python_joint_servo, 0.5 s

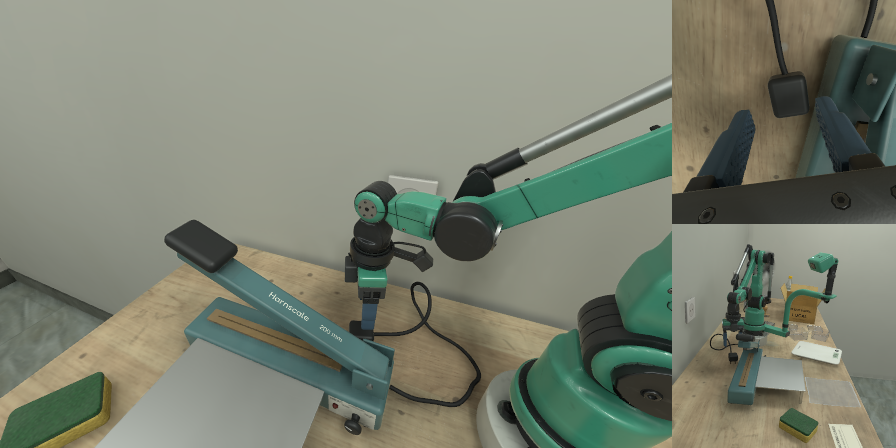R joints -14 0 131 0 90 -32, 244 63 93, 0 0 -100, -73 69 0, 45. Camera 67 281 409, 64 -56 -52, -66 -75 0
arm.servo_j([-0.253, 0.007, 2.294, -0.002, 1.570, -0.562])
arm.gripper.move(0.045)

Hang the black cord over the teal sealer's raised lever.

arm.servo_j([-0.260, 0.059, 2.382, -0.004, 1.568, -0.551])
